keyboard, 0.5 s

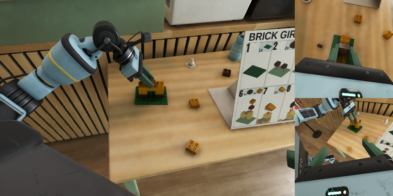R 204 161 94, -64 57 51, 63 0 78, 110. L 11 355 385, 60 80 1, 0 0 -100, 31. Base. Camera 437, 0 76 65, 100 0 0

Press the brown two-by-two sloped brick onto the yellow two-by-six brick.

L> a1 r10 i1 l1 z17
